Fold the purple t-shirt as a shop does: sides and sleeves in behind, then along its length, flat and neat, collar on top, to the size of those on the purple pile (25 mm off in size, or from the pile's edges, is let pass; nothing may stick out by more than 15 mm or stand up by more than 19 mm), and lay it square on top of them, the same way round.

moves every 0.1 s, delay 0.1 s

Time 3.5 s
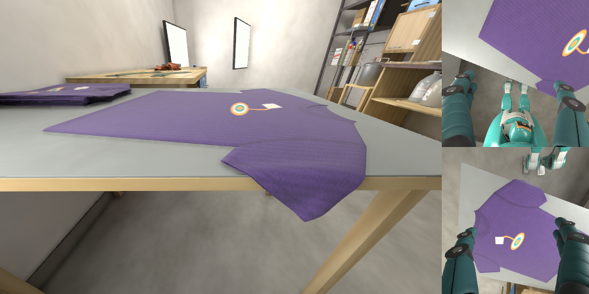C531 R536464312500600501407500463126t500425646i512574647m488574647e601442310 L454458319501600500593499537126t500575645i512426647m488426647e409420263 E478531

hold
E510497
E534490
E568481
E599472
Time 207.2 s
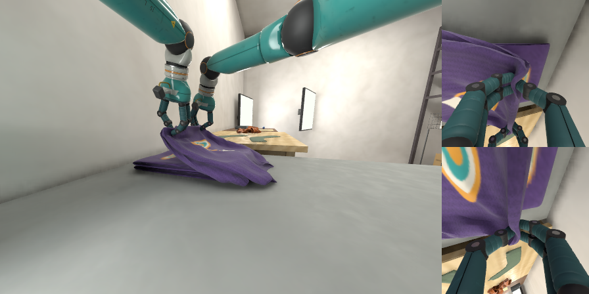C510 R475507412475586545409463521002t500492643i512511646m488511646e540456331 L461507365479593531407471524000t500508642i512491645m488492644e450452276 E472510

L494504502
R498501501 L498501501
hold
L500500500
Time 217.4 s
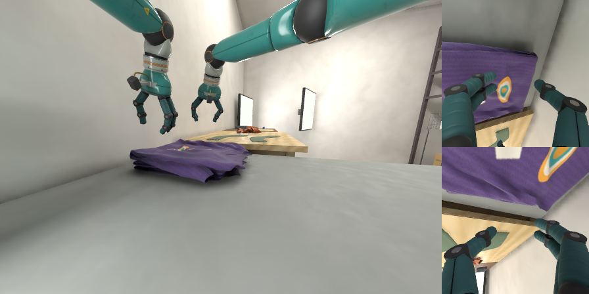C510 R484495413480584550403489480066t500458645i512541647m488541647e547450331 L449501362477593529408470525066t500542645i512459647m488459646e440445274 E472510

R526492497499491489500t500498500i500502500m500502500 L512489491496500497500t500501500i500498500m500498500
R525493496498490490500t500493500i500507500m500507500 L512490492497500498500t500507500i500493500m500493500
R524494496498490489500t500498500i500502500m500502500 L512490492497500498500t500501500i500498500m500498500
R523494495498489490500t500493500i500507500m500507500e510492498 L513490491497500497500t500507500i500493500m500493500
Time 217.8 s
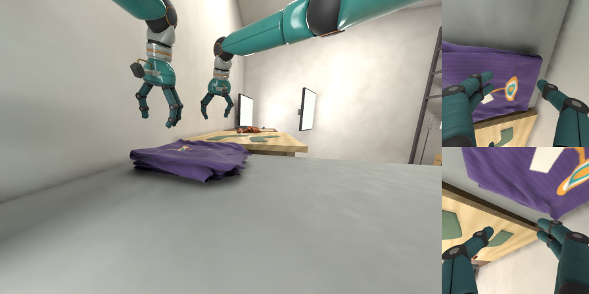C510 R496492411488588546407505464078t500452646i512546647m488547647e554447330 L455496357481595524407475526077t500548646i512454647m488454647e442442273 E472510

R523495495497487491500t500499500i500502500m500502500e511493498 L513490491497500497500t500501500i500499500m500498500
R524495495496486491500t500493500i500507500m500507500 L512490491497500497500t500507500i500493500m500493500
R523495495496486491500t500499500i500501500m500501500 L513491491497500498500t500501500i500499500m500499500
R522495495496486491500t500493500i500507500m500507500 L513491490497500498500t500507500i500493500m500493500
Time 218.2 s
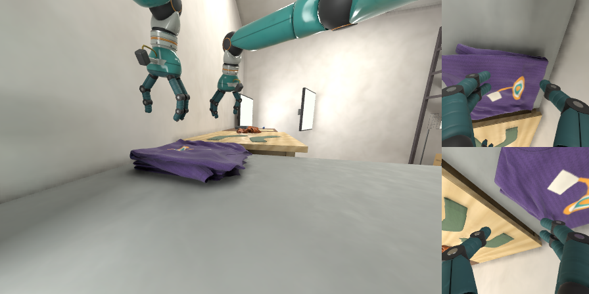C510 R506490409491591539417515446087t500447646i512551647m488551647e559444329 L461492353485597520406480527086t500552646i512449647m488449647e443440272 E472510

R522495495496486491500t500499500i500501500m500501500 L514492490496500497500t500501500i500499500m500499500
R521496494496486491500t500493500i500507500m500507500 L514492491496500497500t500507500i500493500m500493500
R521496494496485492500t500499500i500501500m500501500 L515493491497500497500t500502500i500499500m500499500
R521496494496485492500t500493500i500507500m500507500 L515492490497500497500t500508500i500492500m500492500
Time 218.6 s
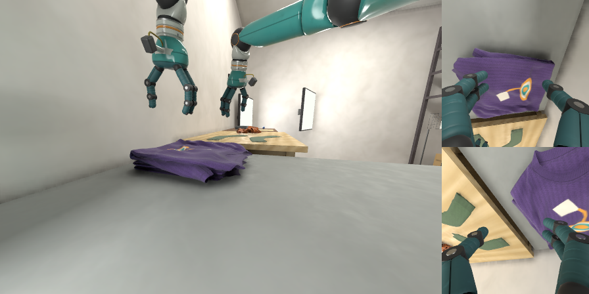C510 R515488406495594534431521431095t500443646i512555647m488555647e562444328 L466489350489598515405485528094t500556646i512445647m488445647e445439272 E472510

R521497494496486491500t500498500i500501500m500501500 L514493489497500498500t500502500i500499500m500499500
R519498494496487491500t500492500i500508500m500507500 L514494490497500498500t500507500i500492500m500492500
R518498494497487492500t500498500i500501500m500501500 L514495491497500498500t500502500i500499500m500499500
R515498495497489493500t500493500i500508500m500508500 L513496493497500498500t500507500i500492500m500493500
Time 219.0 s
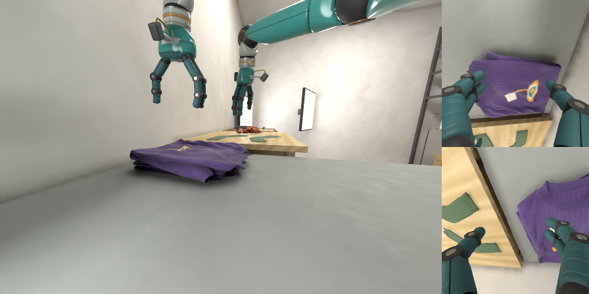C510 R523487404500596528450524417106t500438646i512561647m488560647e565443328 L472486345492599511405489529106t500562646i512439647m488439647e446436271 E472510

R513498496497490494500t500498500i500501500m500501500 L511496493498500498500t500502500i500499500m500499500
R511499496497491495500t500493500i500507500m500508500 L509497494498500498500t500506500i500493500m500493500
R510499496498493496500t500498500i500501500m500501500e504496498 L507497495t500502500i500499500m500499500
R508500497499494496500t500494499i500507499m500507499 L507498496499500499500t500506500i500493500m500493500
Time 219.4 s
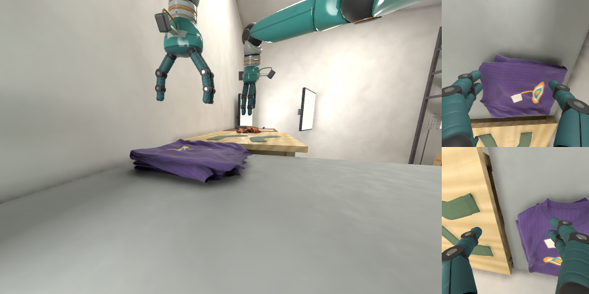C510 R529486402505597524466524409119t500431646i512567647m488567647e568442327 L477484342495600508405493529118t500568646i512433647m488433647e448436271 E472510

R506500498499495497500t500498500i500501500m500501500 L506498496499500499500t500502500i500499500m500499500
R504500498499497498500t500494500i500507500m500507500 L504500497499500499500t500506500i500493500m500493500
Ri500505500m500505500 L502500498
R501500500500499499500
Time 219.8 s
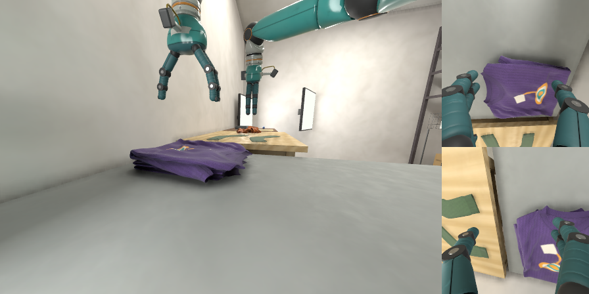C510 R531486401507597523471524407126t500427646i512572647m488572647e569442326 L479484341496600507405494529126t500573646i512428647m488428647e448435271 E472510

R501500500 L500500500m500499500
hold
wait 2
Rt500510504i500495502m500495502
Rt500539510i500484506m500477508
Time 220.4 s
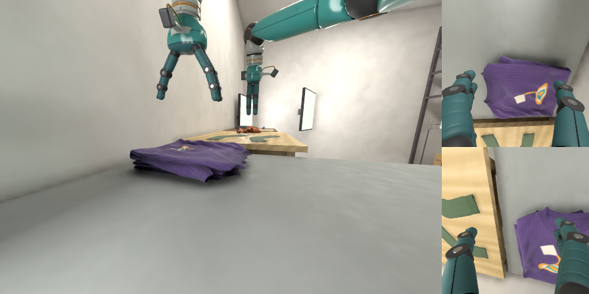C510 R532486401507597524472525407126t500426646i512573647m488573647e569441326 L479484341496600507405494529126t500575646i512426647m488426647e448435271 E472510

Rt500572506i500454510m500454510
Rt500593488i500441507m500442506
Rt500582474i500455504m500457502
Rt500551476m500477500
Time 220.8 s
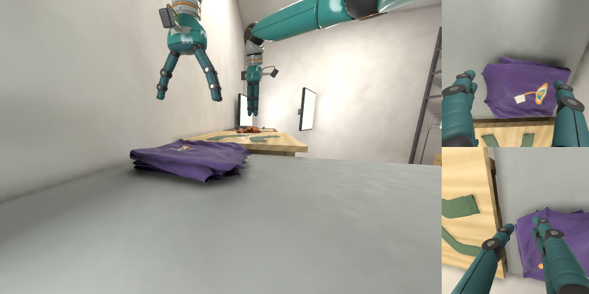C510 R532486401507597524472525407007t500505650i512529657m488527657e569442326 L479484341496600507405494529126t500575646i512426647m488426647e448435271 E472510

Rm500490499
Rt500517488i500490499m500490499
Rm500491499
Rt500516488m500490499
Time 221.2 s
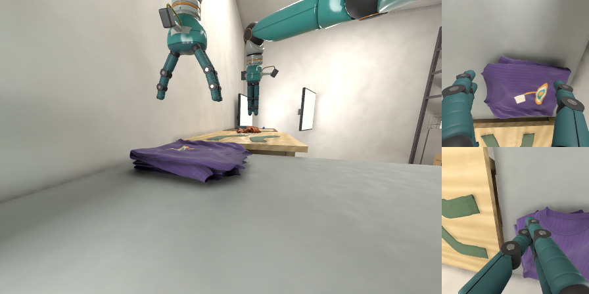C510 R532486401507597524472525407000t500523643i512526658m488525658e569442326 L479484341496600507405494529126t500575646i512426647m488426647e448435271 E472510

Rt500515488m500491499e501508503
Rt500516487e501513505
Rt500515487i500489499e501514505
R500500500t500517485e500515505
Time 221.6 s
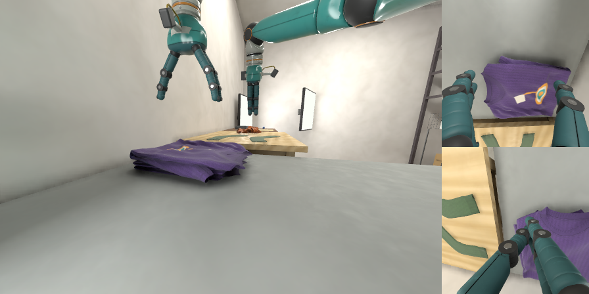C510 R532486401507597523472525407000t500522643i512526658m488525658e570444327 L479484341496600507405494529126t500575646i512426647m488426647e448435271 E472510

R499500500e500516504
Rt500517485i500489499m500492499e499515504
Re498513504
Rt500518483e498514504
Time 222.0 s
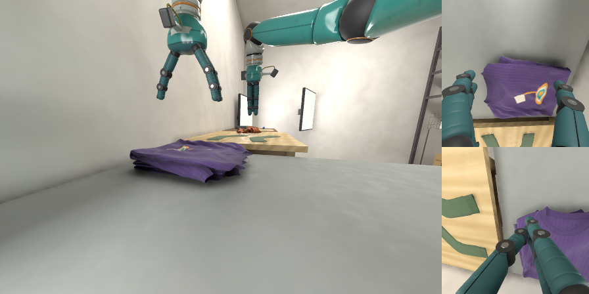C510 R532486401507597524472525407000t500521643i512525658m488524658e569452329 L479484341496600507405494529126t500575646i512426647m488426647e448435271 E472510

Rt500517485e497513504
Rt500518483e496514503 Le501498499
Rt500518482e494515504
Rt500516485i500490499m500493500e495512503
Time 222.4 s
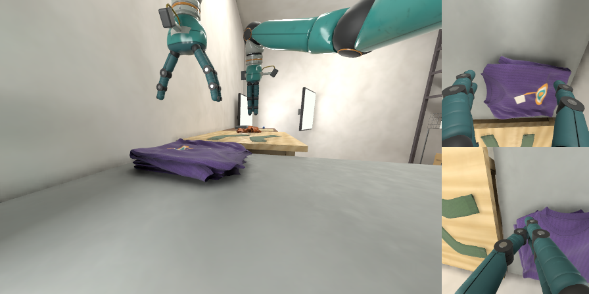C510 R532486401507597524472525407000t500521642i512525658m488524658e568458331 L479484341496600507405494529126t500575646i512426647m488426647e449435270 E472510

Rt500517483e494514503
Rt500515485m500494500
R500498500500501501500t500517482i500490499m500493499
R501500499499502502500t500515485m500492499
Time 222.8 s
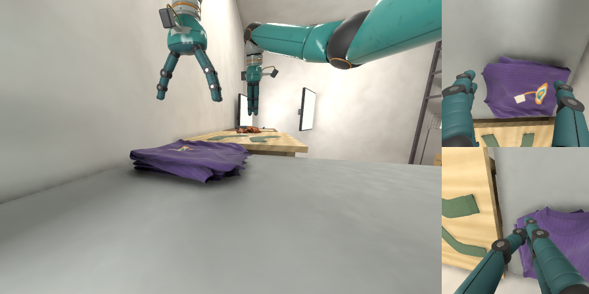C510 R532487401507597523472524407000t500520642i512524658m488524658e566462331 L479484341496600507405494529126t500575646i512426647m488426647e449435270 E472510

R501500498499503503500t500516484m500490499
R501500498499503503500t500516484
R502500498500504504500t500517483m500492499
R502500498499505505500t500516484
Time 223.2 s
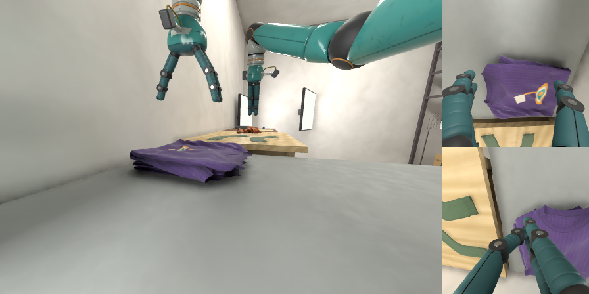C510 R532487400503597522466522409000t500518641i512522658m488522658e568462331 L479484341496600507405494529126t500575646i512426647m488426647e449435271 E472510

R503500497499505505500t500517483i500493499m500493499
R503501496499506506500t500516484
R503502495498507508500t500517483
R503501495498508509500t500517483
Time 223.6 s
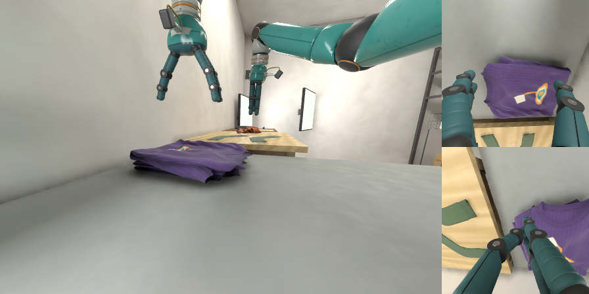C510 R533487399497598521457517411000t500517641i512521658m488520657e571463331 L479484341496600507405494529126t500575646i512426647m488426647e449435271 E472510

R504501495498509509500t500520480
R504502494498510510500t500520481
R504503493498511510500t500518483
R504503493497511511500
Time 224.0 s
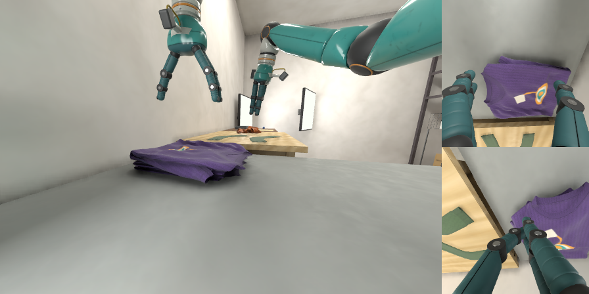C510 R534488396486597519444508418000t500517641i512520657m488520657e576466329 L479484341496600507405494529126t500575646i512426647m488426647e449435271 E472510

R504503493497511511500t500518482
R504504493498511511500t500520481
R505504492498511511500t500519482
R504504492498510511500
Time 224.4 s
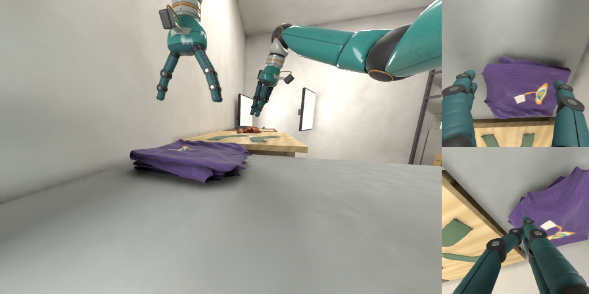C510 R536489393473594519429494430000t500517641i512520657m488520657e587470326 L479484341496600507405494529126t500575646i512426647m488426647e449435271 E472510

R504505493498510511500t500517484
R504505493497510511500t500520482
R504505492497511512500t500519483
R504505492498511512500
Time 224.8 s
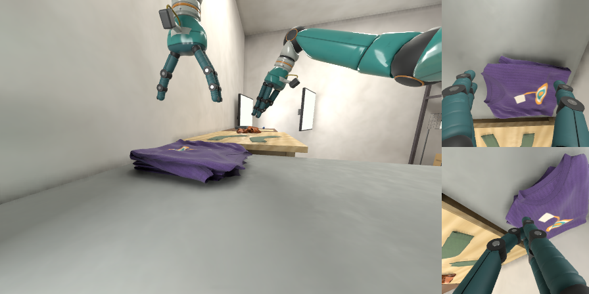C510 R537491390462590521422481440000t500516641i512520657m488520657e593473322 L479484341496600507405494529126t500575646i512426647m488426647e449435271 E472510

R504506491498511511500
R504506491497510511500t500520482
R504506491497510511500t500519482e522500483
R503506491498511511500t500517484
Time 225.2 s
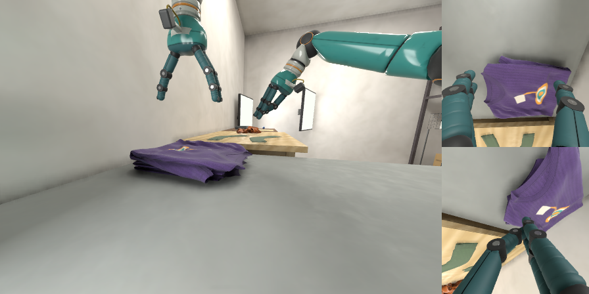C510 R539493386450583525418464456000t500517641i512520657m488520657e606475314 L479484341496600507405494529126t500575646i512426647m488426647e449435271 E472510

R503506491498510511500t500519483
R504506491498508511500t500518483
R504507492499506512500t500518484
R503508492501503512500t500520481
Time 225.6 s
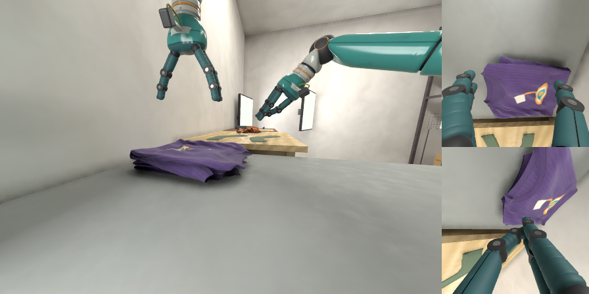C510 R539495383442576530419452466000t500516641i512520657m488520657e612475308 L479484341496600507405494529126t500575646i512426647m488426647e449435271 E472510

R503509491502500512500t500518483
R504510491503498513500t500518484
R504511491503498513500t500519483e504540485
R503513491503498512500t500520482e501542484
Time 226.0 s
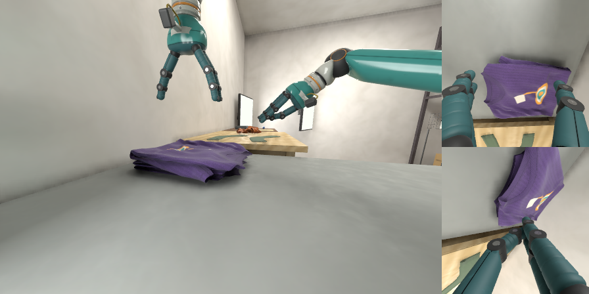C510 R541499379429562532430438464000t500517641i512520657m488520657e618486301 L479484341496600507405494529126t500575646i512426647m488426647e449435271 E472510

R503514490503498512500t500519483e500538483
R503515490503498513500
R503515491503498513500t500517484
R503516491503498512500
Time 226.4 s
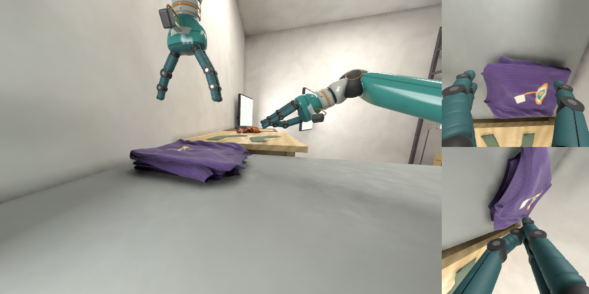C510 R542505374417545533445427459000t500517641i512520657m488520657e617507291 L479484341496600507405494529126t500575646i512426647m488426647e449435271 E472510

R502517490503498512500t500520481
R502517490502498512500t500518484
R502515491502498511500
R502514492502498510500
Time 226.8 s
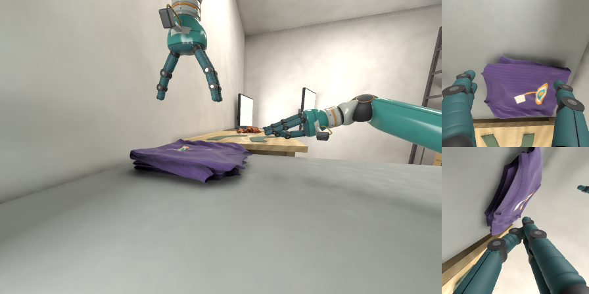C510 R543511371410530532458421455000t500517641i512520657m488520657e615517285 L479484341496600507405494529126t500575646i512426647m488426647e449435271 E472510

R502514493502499509500
R501512494502499508500
R501511494502499507500t500518484
R500501500500500500500t500517485
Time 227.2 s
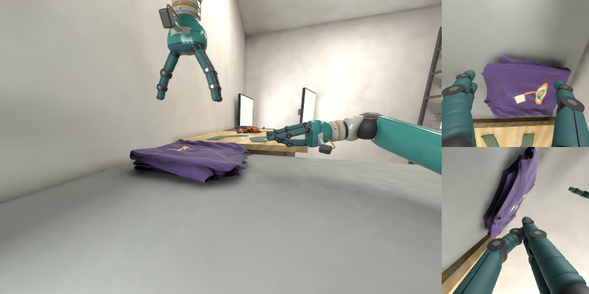C510 R543515369407520531467419453000t500517641i512520657m488520657e611526280 L479484341496600507405494529126t500575646i512426647m488426647e449435271 E472510

Rt500518483
Rt500516485
Rt500518484
Rt500517484
R500500500500500500500t500517485
Re504496499
Re507493499
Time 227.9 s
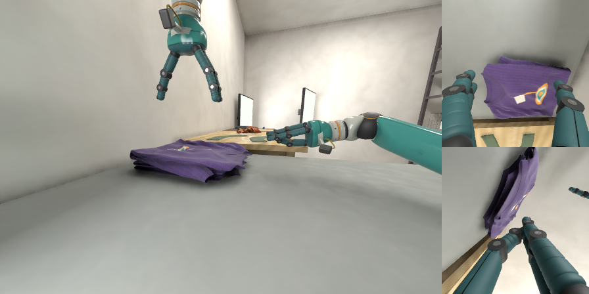C510 R544515369407520531467419452000t500517641i512520657m488520657e612525280 L479484341496600507405494529126t500575646i512426647m488426647e449435271 E472510

Re508491499
hold
hold
Rt500519483
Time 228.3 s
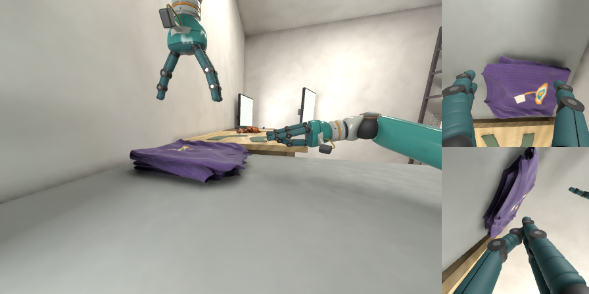C510 R543515369407520531467419452000t500517641i512520657m488520657e614523280 L479484341496600507405494529126t500575646i512426647m488426647e449435271 E472510

Rt500518484
hold
Rt500517485e510489499
Re519476499
Re522469500
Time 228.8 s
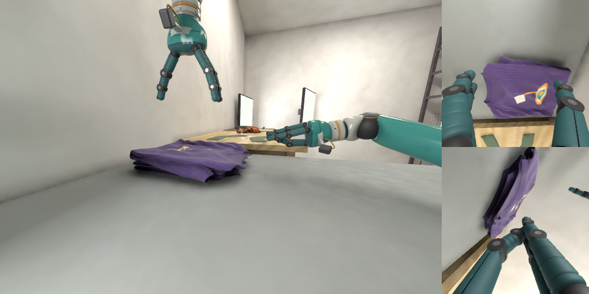C510 R543515369407520531466419452000t500517641i512520657m488520657e615521279 L479484341496600507405494529126t500575646i512426647m488426647e449435271 E472510

Re519468501
Re517468501
Re514468503
Re511470504
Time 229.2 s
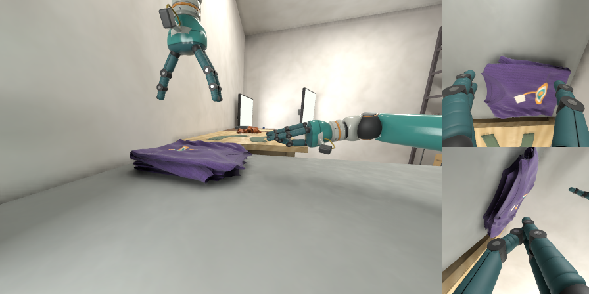C510 R543515369407520531467419452000t500517641i512520657m488520657e625505280 L479484341496600507405494529126t500575646i512426647m488426647e449435271 E472510

R501500500e508474504
Re505485502
hold
hold
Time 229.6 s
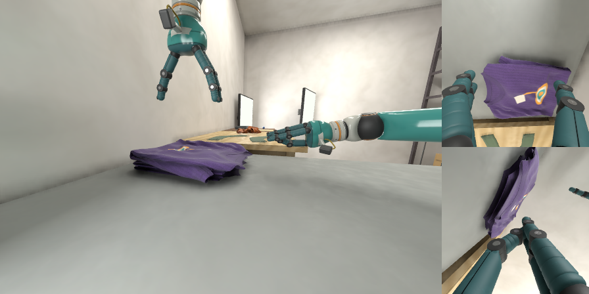C510 R544515369407520531467419452000t500517641i512520657m488520657e627497281 L479484341496600507405494529126t500575646i512426647m488426647e449435271 E472510

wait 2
Rt500515486i500501500m500501500
Rt500496499i500514501m500514501
Rt500463509i500537497m500537497
Rt500429509i500544494m500548493
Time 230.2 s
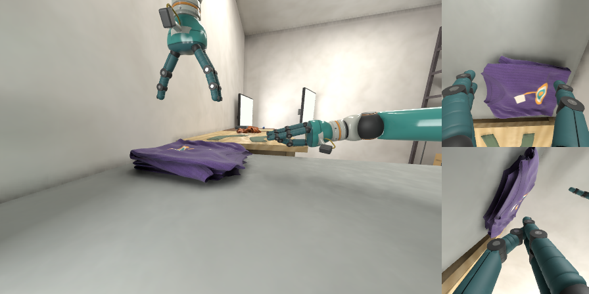C510 R543515369407520531467419452000t500517641i512522658m488522658e627497281 L479484341496600507405494529126t500575646i512426647m488426647e449435271 E472510

Rt500416501i500541491m500543490
Rt500441495m500525492
Rt500465492i500516494m500514494
Ri500513495
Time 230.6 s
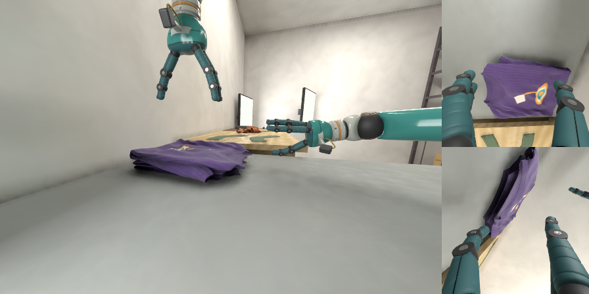C510 R543515369407520531467419452118t500432647i512564652m488570650e627497281 L479484341496600507405494529126t500575646i512426647m488426647e449435271 E472510

Rt500495498
Rm500502500
Ri500503498
Rt500500501
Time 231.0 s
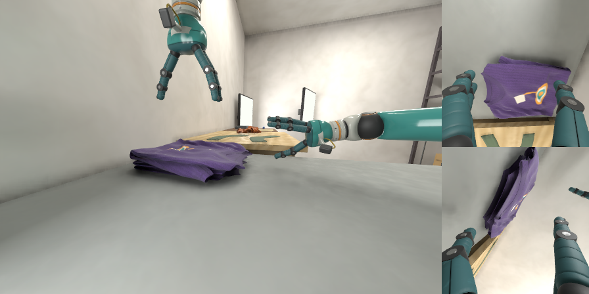C510 R543515369407520531467419452126t500424644i512574648m488575647e627497281 L479484341496600507405494529126t500575646i512426647m488426647e449435271 E472510

Rt500507501i500495499m500494500
R499500501499501500500
R499500503t500507501m500495499e498504501
R498501504498502500500t500505500i500499498m500499498e497507501
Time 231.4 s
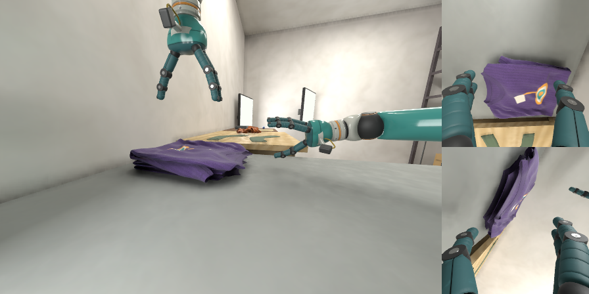C510 R543515369407520531466419453124t500429645i512570648m488570649e627497281 L479484341496600507405494529126t500575646i512426647m488426647e449435271 E472510

R497501506496503500500i500498499m500497499e497505502
R496501508495504501500t500503500i500497499
R495501510494504501500t500502500i500496500m500496499
R495502512493505501500t500503500i500495500m500496499e496502507
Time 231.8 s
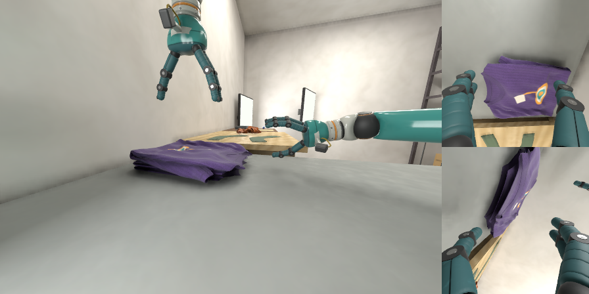C510 R542515371408521534465416458116t500434645i512567647m488566647e626500283 L479484341496600507405494529126t500575646i512426647m488426647e449435271 E472510

R494502513493506501500i500495500m500496500e495503508
R493502514493507501500t500502500i500495500m500495500e496497509
R493501514493507500500t500502500i500496500m500495500e497492510
R494502513492506501500t500503500i500497500e496495510
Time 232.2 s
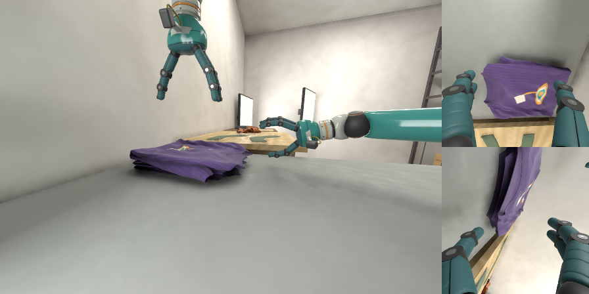C510 R539516378412524540463411472106t500437645i512560647m488561647e624498287 L479484341496600507405494529126t500575646i512426647m488426647e449435271 E472510

R494502513492506501500t500503500e495496510
R494501514492507501500t500504501i500495501m500496501
R493501514493507501500t500501500i500499500m500500501
R493502513493506501500t500503501i500496501m500497501
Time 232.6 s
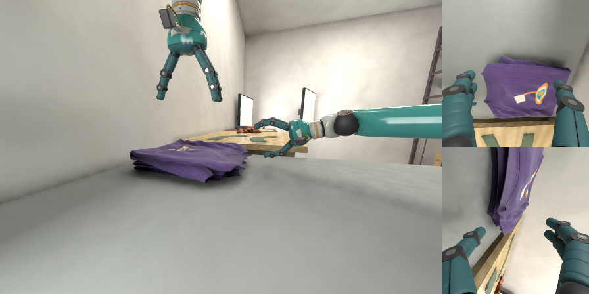C510 R537517383415527545463409484100t500441646i512558647m488558647e622497291 L479484341496600507405494529126t500575646i512426647m488426647e449435270 E472510

R494502513492506501500t500499500i500502500m500502500
R494502514492506500500m500501499
R493501514492506500500t500499499i500502499
R493501514492507501500
